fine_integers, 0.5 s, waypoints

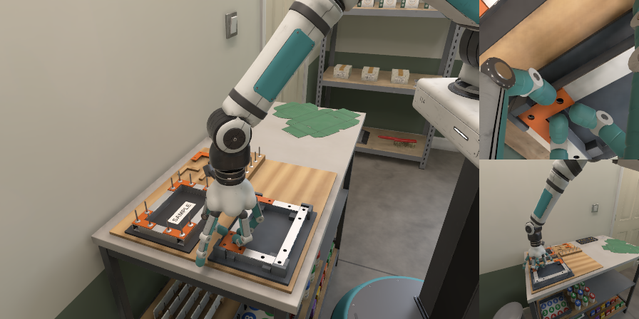R 624 200 37, 1 1 -100, -93 36 -1, 19, tips 0 -18 133, 95 -31 143, 11 13 132, -10 14 132, -89 -29 145. Base. Camera 576 779 560, 4 -87 -50, -100 -3 -3
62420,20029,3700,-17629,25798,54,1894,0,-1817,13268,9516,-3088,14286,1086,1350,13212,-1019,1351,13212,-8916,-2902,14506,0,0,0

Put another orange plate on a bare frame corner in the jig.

62459,20056,3782,-17635,25805,57,2302,0,-2143,13266,9850,-3181,14095,1241,1577,13226,-1224,1578,13223,-9350,-3044,14264,-30,-16,0
